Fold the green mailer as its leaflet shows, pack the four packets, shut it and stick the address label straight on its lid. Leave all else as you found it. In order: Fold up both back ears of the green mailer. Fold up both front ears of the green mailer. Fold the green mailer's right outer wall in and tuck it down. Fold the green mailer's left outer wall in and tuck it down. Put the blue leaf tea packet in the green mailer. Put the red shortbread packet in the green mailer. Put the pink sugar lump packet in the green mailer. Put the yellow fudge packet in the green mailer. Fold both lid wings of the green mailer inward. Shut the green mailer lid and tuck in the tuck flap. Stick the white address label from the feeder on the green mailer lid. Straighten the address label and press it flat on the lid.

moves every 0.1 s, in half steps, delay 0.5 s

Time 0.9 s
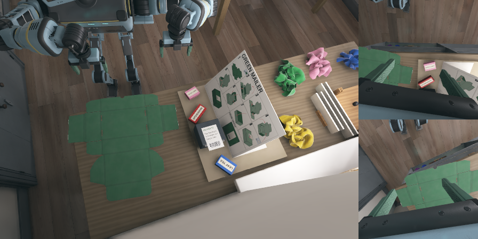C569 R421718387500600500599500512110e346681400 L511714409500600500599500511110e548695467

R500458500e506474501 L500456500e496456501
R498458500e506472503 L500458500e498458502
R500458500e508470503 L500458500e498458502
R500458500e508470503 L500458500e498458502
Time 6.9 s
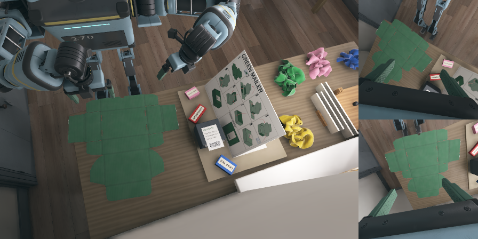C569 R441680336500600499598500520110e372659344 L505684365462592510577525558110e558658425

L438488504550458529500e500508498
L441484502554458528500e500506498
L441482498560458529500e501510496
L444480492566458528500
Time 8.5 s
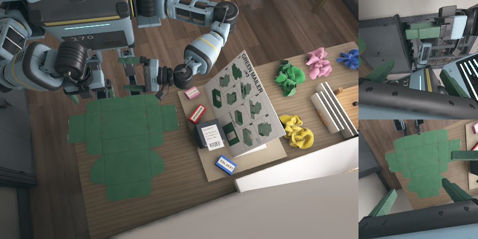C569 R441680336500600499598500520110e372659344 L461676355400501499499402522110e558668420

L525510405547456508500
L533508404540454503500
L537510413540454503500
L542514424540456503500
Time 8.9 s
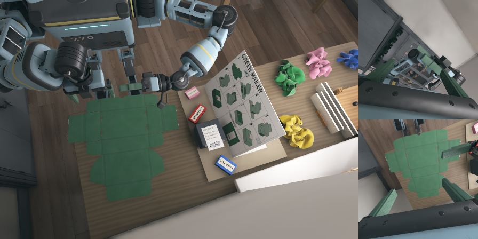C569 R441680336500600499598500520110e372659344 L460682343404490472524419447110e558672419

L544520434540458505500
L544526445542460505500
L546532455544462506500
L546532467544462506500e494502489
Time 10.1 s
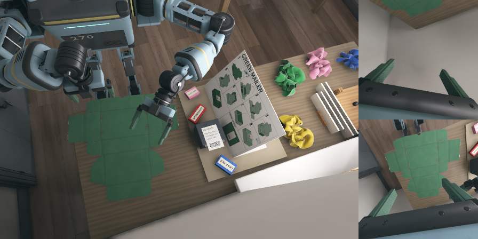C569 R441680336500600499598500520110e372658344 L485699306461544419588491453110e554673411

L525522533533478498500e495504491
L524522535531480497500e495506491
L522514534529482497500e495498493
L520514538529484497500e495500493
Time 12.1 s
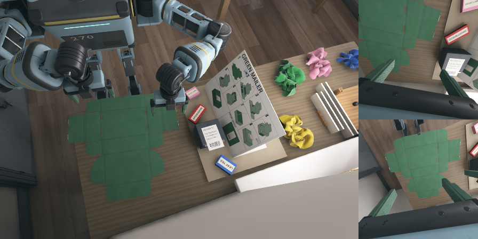C569 R441680336500600499598500520110e372659344 L506713336501599484599501514110e551676404

R481540491500500500460e465504494 L502546490504500499460
R461578479500502500460e433504490 L505594483506500499460
R450594471500502500460e426506491 L504612478508500501460
R452590473500500500460e434522493 L504608478506500501460
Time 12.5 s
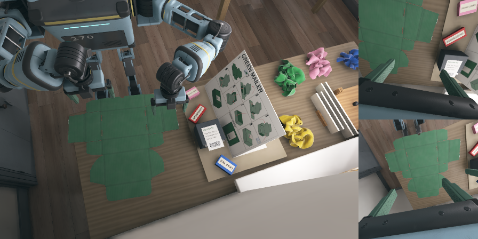C569 R441680336500600499598500520110e372659344 L506713338502599486599500514110e551676405

R453590476500500500460e443542492 L503608480506500501460
R451590475500502500469e446548495 L503606480506498501469
R450590475e450548497 L503608482506500501500
R450590473 L505608483506500501500
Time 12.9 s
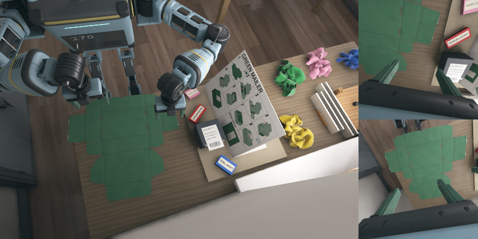C569 R436691333500600499598500520083e365659343 L507726335502599490599500515083e550679404

R452592473500502500500 L504610489508500501500
R451590475 L501600492506500501500
R451590475 L500562498
R451590475 L500520500
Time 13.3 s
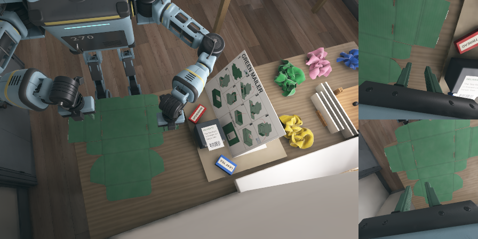C569 R425711327500600499598500519030e351667341 L508749331501600495599500515030e547689400

R455590478500502500500 L500498500500500500500
R455592478 L500498500
R457594478500502502500
R463594479
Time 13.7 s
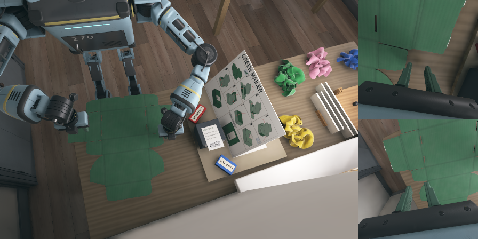C569 R414731321500600499598500518030e341678342 L508772329500600500599500515030e542700397

R468598484500502500500
R476592488
R487560494498502500500
Re502502500
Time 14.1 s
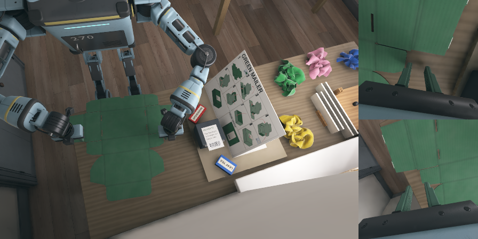C569 R404751316500600500599500517030e334688345 L508773329500600500599500515030e541701396

hold
hold
hold
hold
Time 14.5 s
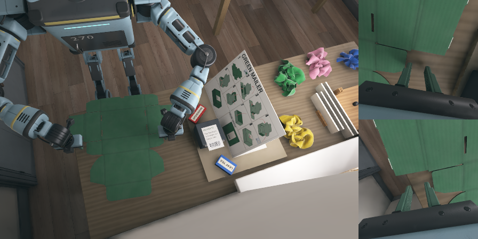C569 R398772312500600500599500516030e332699347 L508773329500600500599500515030e541701396

R506510499 L500514502
R513520498 L497526506
R518516501 L491520503502502498500
R520508501 L486506498
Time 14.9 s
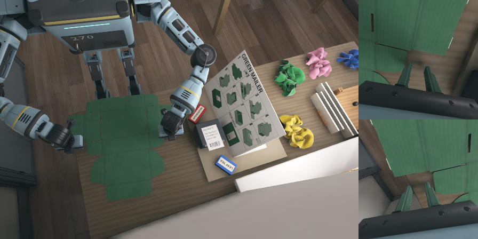C569 R398772312500600499599500515030e332699347 L508773329500600500599500515030e541701396

R524508502 L486506498500500500500
R522504502500500498500
R516494503 L496506499
R510480502
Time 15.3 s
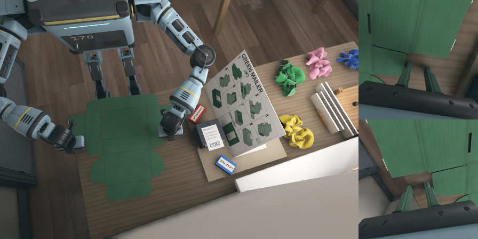C569 R399774312499600499599501515029e333700347 L508775330500600500599500515031e540702397

R518458501
R528444503
R542444505
R554450507e533476485
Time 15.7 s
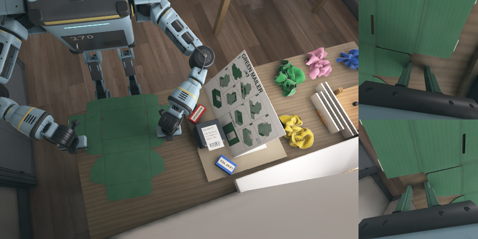C569 R402774313499600500599501515030e335700347 L506775330501600501599499514030e539702396

R567470510e547484486
R575492511e559498488
R572508508
R566516507
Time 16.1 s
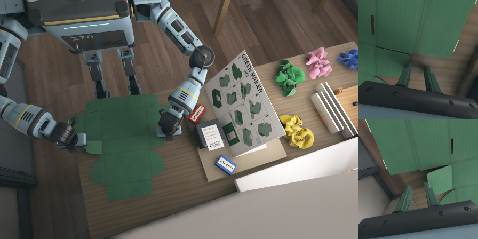C569 R405765313499600499599501515029e336697346 L506775330501600501599499514030e540702396

R559530508
R556544508
R542558505
R526560504
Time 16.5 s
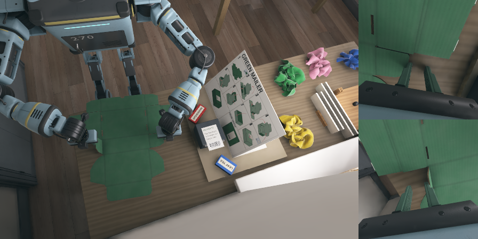C569 R419759315500600500599501515030e345694343 L506776330501600501599499514030e540702396

R510540502 L492504499
L488502498
L488492498
L486478498
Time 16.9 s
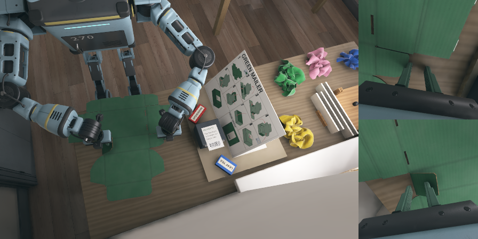C569 R431767317500600500599500515030e358698343 L506775330501600501599499514030e540702396

L480460497e503478494
L470448495
L459446493
L444454492
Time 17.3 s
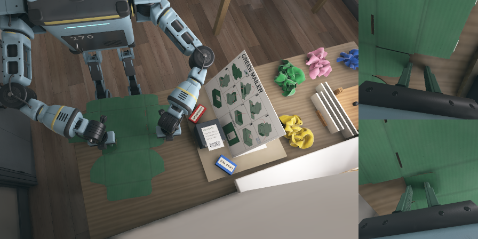C569 R433772317500600499599500515029e362702344 L506775330502600501599498515030e539702395

L433472490
L425494489
L431508486
L441516488
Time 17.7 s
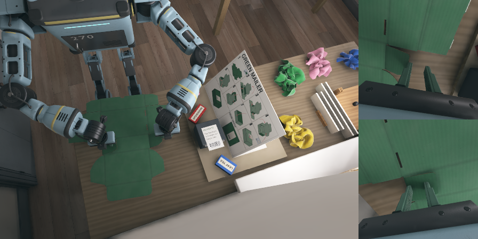C569 R433772317501600499599500515029e362702344 L503766329502600501599498515029e540698395

L465514494
hold
hold
hold
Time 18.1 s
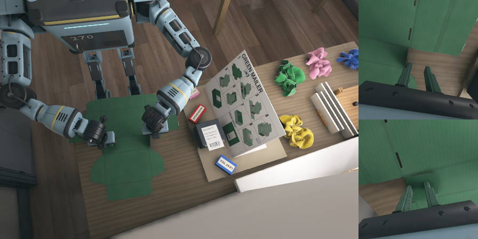C569 R433772317501600499599499515030e362702344 L489761327501600501599499514030e535697389

hold
L501502496
L503504494
hold
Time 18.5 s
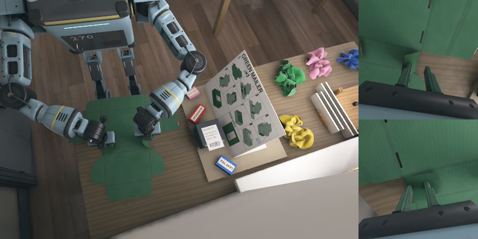C569 R433772317501600499599499515030e362702344 L483763326501600500599499515030e530699385

hold
hold
L477522494e484504489
L455542490e465514480
L459558491
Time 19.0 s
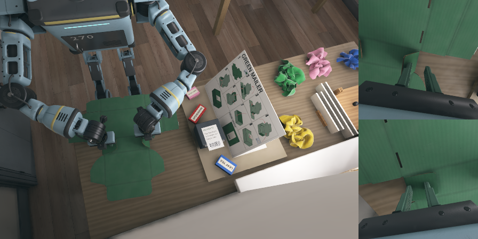C569 R433772317501600499599499515030e362702344 L483763326501600501599499514030e530699385

L475562494
L490542498
R505518497 L499518496
R508516479502496502500 L501518484502496500500
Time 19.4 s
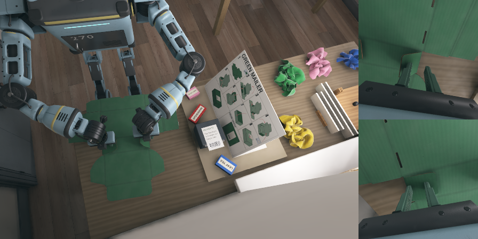C569 R433772317501600499599499515030e362702344 L480766325501600501599499514030e529700384

R511516457502492500500 L503516468502492500500
R514518444500490500500 L505518458500490500500
R514516440498490502500e550494505 L506516456500488500500
R514516442498490502500 L505516458500488500500
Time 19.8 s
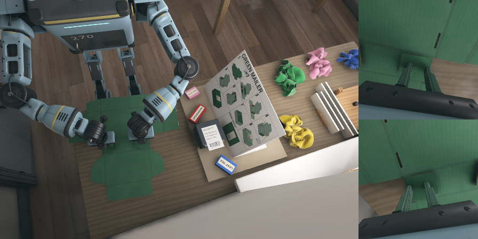C569 R433772317501600499599500515029e362702344 L475773325501600500599499515030e523704382

R511514445500490502500 L504514462500490498500
R508506467 L504506474500494498500
R501494484 L504494489
R486472489 L516472499
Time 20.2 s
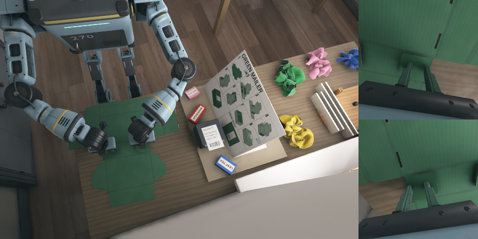C569 R435771309501600500598499522030e367702345 L476773319500600501598500520030e520704380

R466450488498500500500 L533450508e539470511
R446450485 L554448515e552468519
R432466484 L567466522e556478530
R419486486 L578486530e562490539
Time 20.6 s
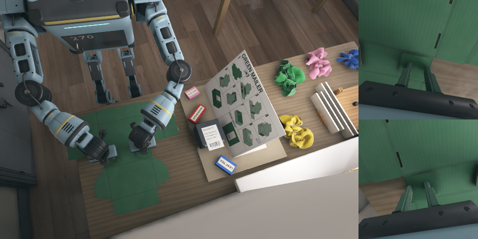C569 R437771301500600501596500527030e377700346 L478773313500600501597499526030e515704377

R411502497 L578504542e566498550
R416514526 L558514565e567504558
R429516557 L532516585500500500500e564504564
R446522578 L508522595e554508562
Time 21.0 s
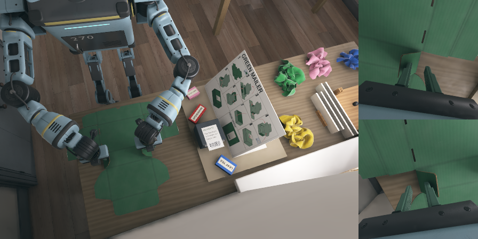C569 R428762298500600500596500527030e368696343 L486764315501600501597499526030e522699380

R457520586e426502520 L494522594e543508558
R462520589e433502521 L488522595e538508553
R462522591 L487522597e536506553
R462524591 L487522597e530506552
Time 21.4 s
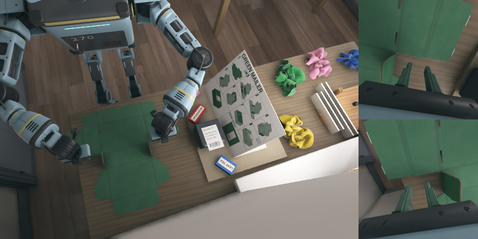C569 R410763300500600500596500527030e349695343 L500764327501600501597499526030e536698390

R462520589 L488520595e526506551
R462520589 L488522595e524506551
R465522583 L489524589e519506544
R479518551 L492520556
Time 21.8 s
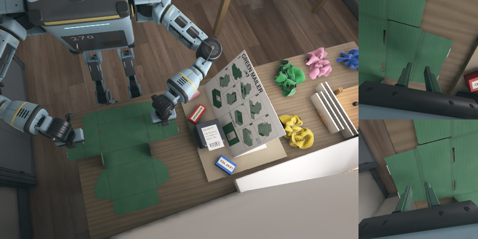C569 R400767319500600499596500527030e331696347 L499769348501600500597499526030e547699404

R495518517 L495516517
R502512500 L498510500
L500506498
hold
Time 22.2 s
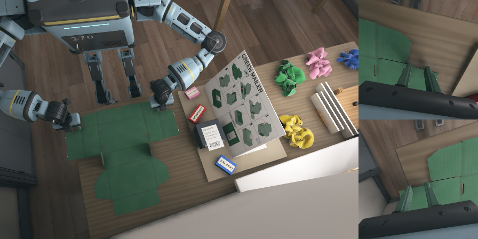C569 R391772339500600500596500527030e318698353 L496773369501600500596499526030e553701415

hold
R510504504500502502500 L493504495
R518504511 L487504492500502500500
R520504512
R515500507
